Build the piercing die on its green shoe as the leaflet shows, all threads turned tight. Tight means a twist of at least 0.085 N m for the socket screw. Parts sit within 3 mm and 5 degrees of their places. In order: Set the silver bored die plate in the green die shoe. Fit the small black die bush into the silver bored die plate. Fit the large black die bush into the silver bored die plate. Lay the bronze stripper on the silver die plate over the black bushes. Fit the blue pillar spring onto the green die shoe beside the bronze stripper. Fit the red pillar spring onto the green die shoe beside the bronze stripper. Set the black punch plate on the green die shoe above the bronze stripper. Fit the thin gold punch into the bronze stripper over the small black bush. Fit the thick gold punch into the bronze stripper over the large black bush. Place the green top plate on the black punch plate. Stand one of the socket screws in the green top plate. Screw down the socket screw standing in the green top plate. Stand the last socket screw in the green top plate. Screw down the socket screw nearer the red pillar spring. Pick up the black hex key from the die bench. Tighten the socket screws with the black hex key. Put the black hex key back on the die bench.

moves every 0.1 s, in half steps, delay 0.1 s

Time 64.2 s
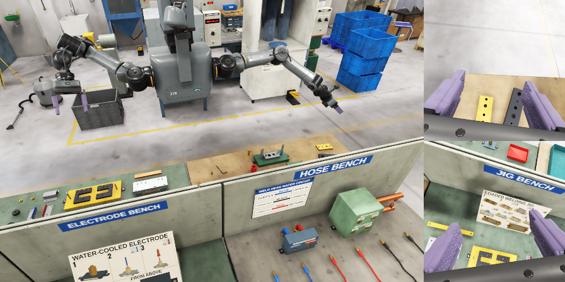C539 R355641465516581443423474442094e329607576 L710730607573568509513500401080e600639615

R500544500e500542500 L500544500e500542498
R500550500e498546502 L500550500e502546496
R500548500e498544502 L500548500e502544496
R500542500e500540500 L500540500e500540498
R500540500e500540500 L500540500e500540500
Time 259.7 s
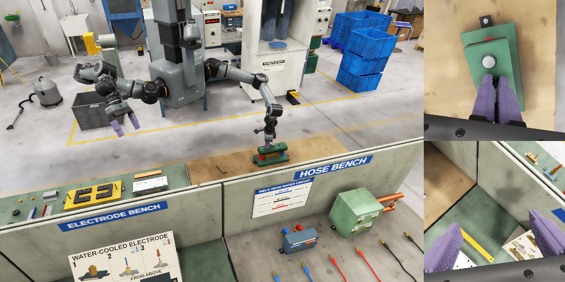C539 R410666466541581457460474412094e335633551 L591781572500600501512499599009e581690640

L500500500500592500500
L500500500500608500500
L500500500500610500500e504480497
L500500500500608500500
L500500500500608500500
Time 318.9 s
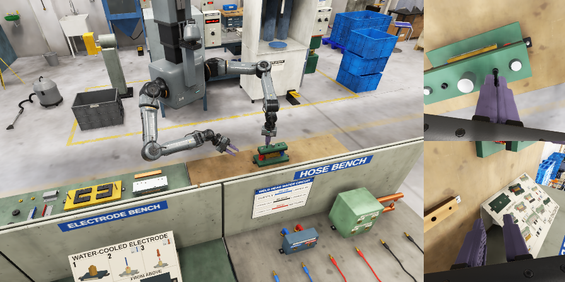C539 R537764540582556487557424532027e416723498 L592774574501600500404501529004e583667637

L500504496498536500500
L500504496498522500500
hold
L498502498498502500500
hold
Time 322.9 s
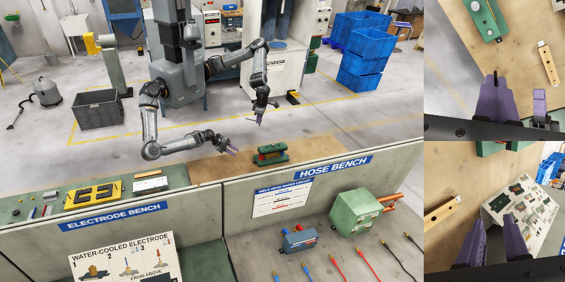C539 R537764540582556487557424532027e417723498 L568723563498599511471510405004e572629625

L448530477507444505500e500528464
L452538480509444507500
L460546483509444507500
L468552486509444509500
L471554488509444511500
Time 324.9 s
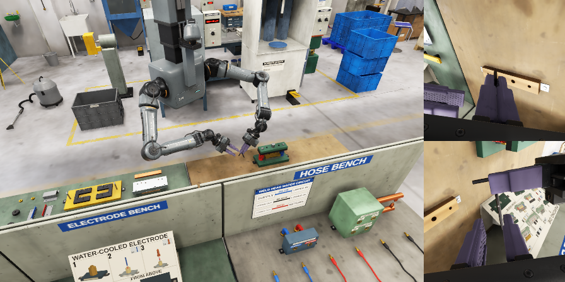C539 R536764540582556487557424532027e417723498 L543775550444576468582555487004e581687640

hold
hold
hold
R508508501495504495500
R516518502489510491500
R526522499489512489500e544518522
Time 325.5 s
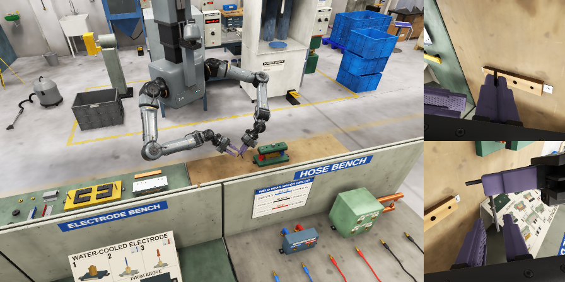C539 R538766540583553483556424533027e420725500 L542775550444577468582555487004e581688640

R535522490489510489500
R532516486493506493500
R521512493
R510506497 L498500500
hold
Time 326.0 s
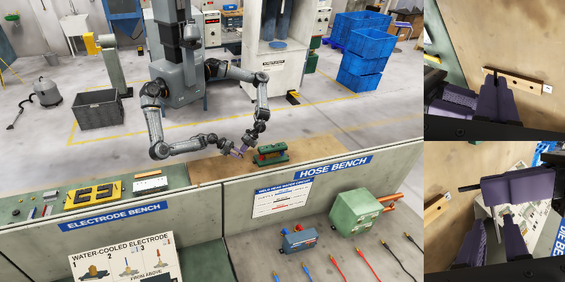C539 R545770538585547475553422534027e426727504 L542775550444577469582555487004e581688640

hold
R498500500500500500473
hold
hold
hold
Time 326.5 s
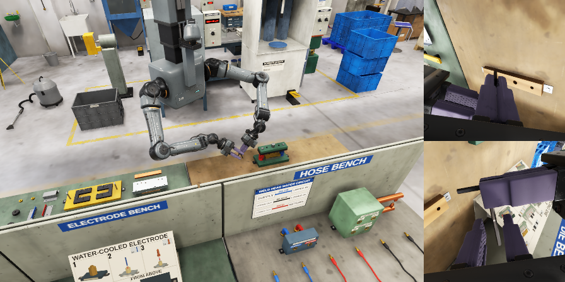C539 R545770539585547475553422534026e426727504 L542775550444577469582555487004e581688640

hold
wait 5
L502498500500500500522
hold
hold
hold
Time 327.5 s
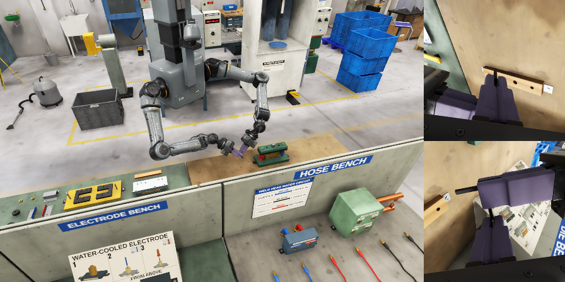C539 R545770539585547475553422534005e426727504 L542775550444576468582555487004e581688640

hold
hold
hold
hold
L504494502500500500540
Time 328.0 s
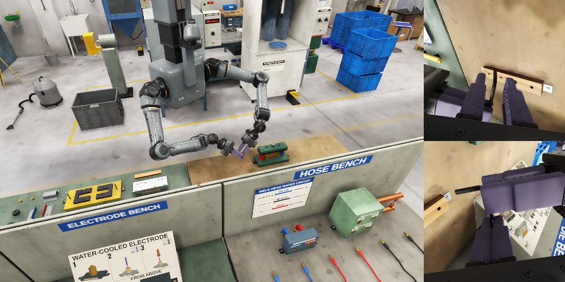C539 R545770538585547475553422534005e426727504 L542775550444576468582555487026e581688640

L513482508500500500540
L526466515500500500540
L538450521500500500539
R500502500500498502500 L538448521e509462527
R496504500501492506500 L530458516
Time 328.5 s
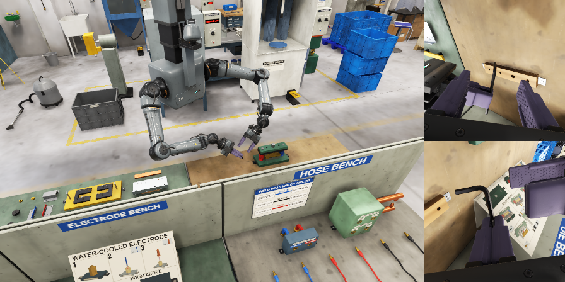C539 R545770539585547476553423535005e426727504 L550765554444577468583555487066e583681646

R492500503500482514500 L517474510
R487496508501470522500e480468467 L505490505
R482492512501462528500e491454461
R478492515498456532500e507450461
R472496517496454534500e522452468
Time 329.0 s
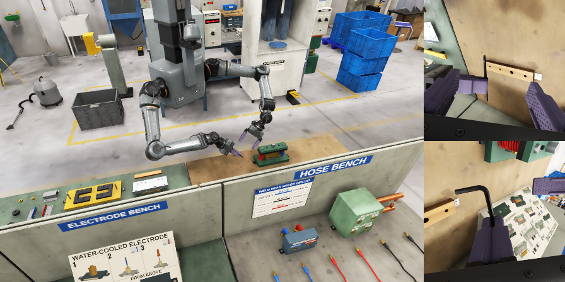C539 R541769541577564499556434551005e423718495 L552762555444576468583555487094e583679648

R468500516494452533500e533454474
R466502516492452533500
R466502516490452533500
R466500518488450529500
R464500516487448527500
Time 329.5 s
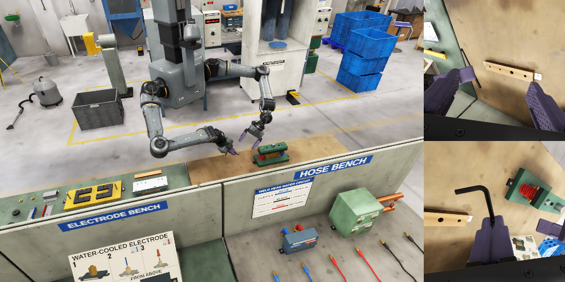C539 R532769546551584521542455579005e434707490 L552762556444577468583555487094e583679648

R464502514485448524500
R466502514483450522500e557450499
R464504516483450520500e556448501
R464506512484448518500
R462510511482446514500
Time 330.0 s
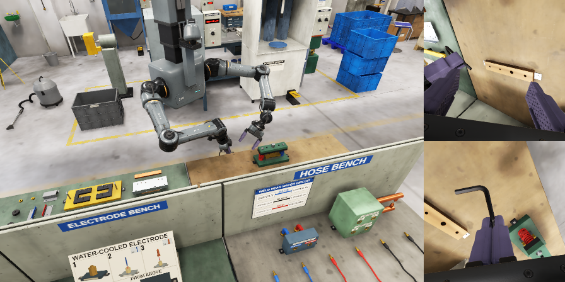C539 R522770549522594525506474596005e447696491 L552762555444577468583555487094e583679648

R464514512482446512500e547458510
R468520510483446510500e549456512
R473522507483446506500e542474517
R475526507485444504500
R477530505485444504500 L500500500
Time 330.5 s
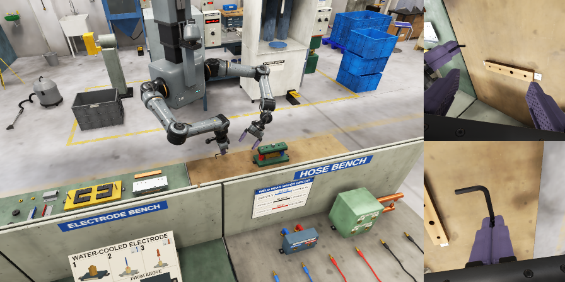C539 R514776551504599515457488589005e458688495 L552762556444577468582555487094e583679648

R481534504486446502500
R486534502488446499500
R488536502490444499500
R490538501492444499500
R492538503494444497500e518502516
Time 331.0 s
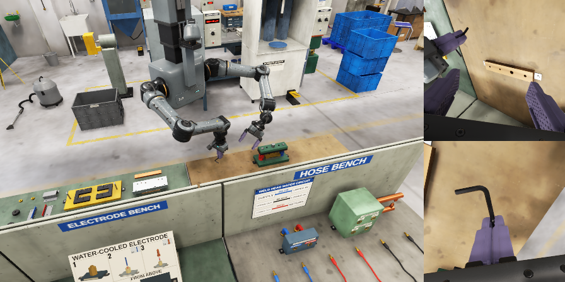C539 R510786552498600505417496556005e465689500 L552762555444577468583555487094e583679648

R492538501494444497500e515498512
R496538501496444498500e513502512
R496538501496442498500e505516511
R496538501498442498500
R496540501498444498500
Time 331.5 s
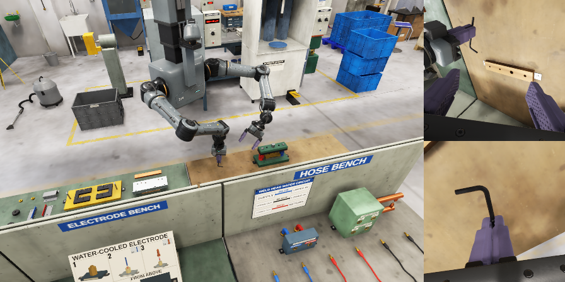C539 R508797553499600500400499504005e467692503 L552762556444577468583555487094e583679648

R498540502500444498500
R500540502500442498500
R500538500500446498500
R500536500500456500500
R500532500500470500500
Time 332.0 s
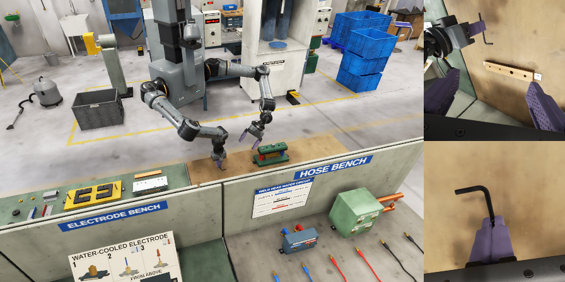C539 R508808553500600500410500456005e470694507 L552762555444577468583555487094e583679648

R500528500
R498522500
R498510500500500500500
R498506500
hold
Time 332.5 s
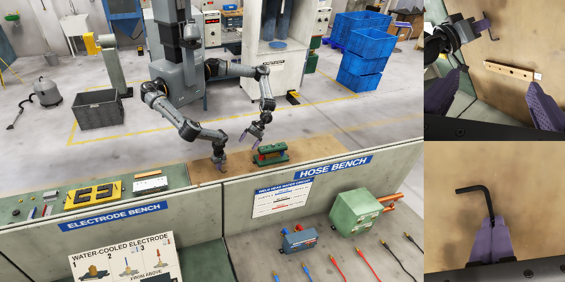C539 R508812553500600501413500450005e470696508 L552762555444577468583555487094e583679648

hold
R498504500498500500521
hold
hold
hold
hold
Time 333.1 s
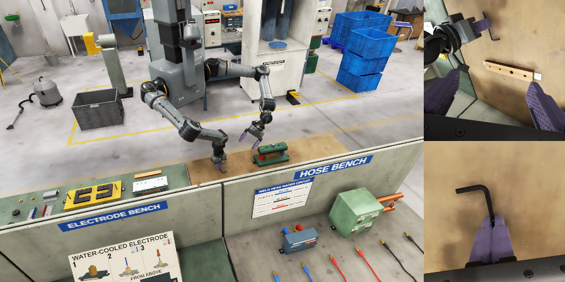C539 R508812553500600500413500450014e470696508 L552762555444577468583555487094e583679648

hold
hold
hold
R500494500
R500480500e505482495
R505460495500500500540
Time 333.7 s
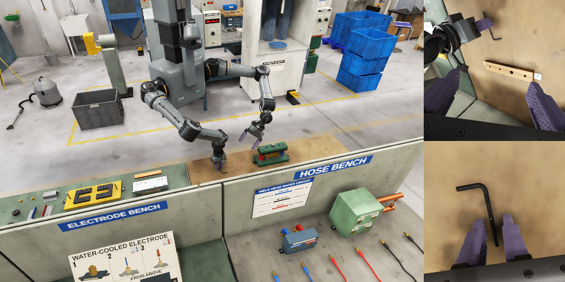C539 R507810553500600500413500450026e471695508 L552762556444577468583555487094e583679648

R513444479500500500540
R518434468500500500540
R521430464500500500540
R518438466500500500540
R513456473500500500540
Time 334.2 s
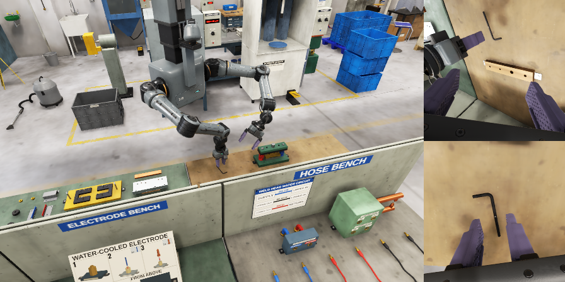C539 R512793545501600500413500450049e469683501 L552762555444576468583555487094e583679648

R508474485500500502540
R505488495500500502531
R502498500
hold
hold
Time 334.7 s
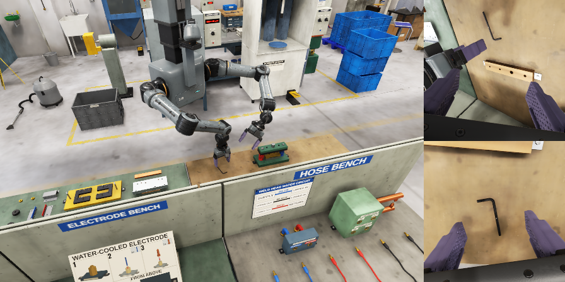C539 R513790543500600500413500450094e469680501 L552762555444577468583555487094e583679648

hold
hold
hold
hold
hold
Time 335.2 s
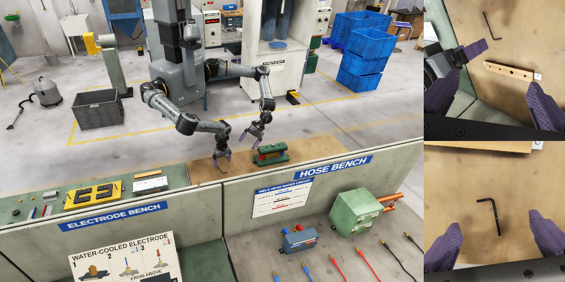C539 R513790543500600500413500450094e469680501 L552762555444577468583555487094e583679648

hold
hold
hold
hold
hold
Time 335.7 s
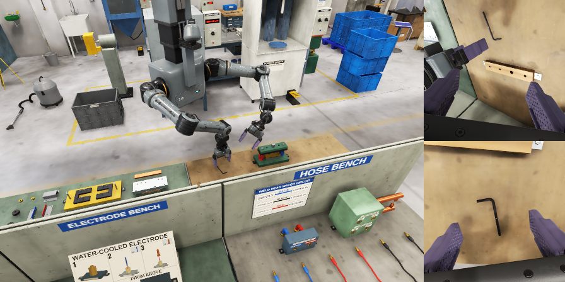C539 R513790543500600500413500450094e469680501 L552762555444577468583555487094e583679648

done
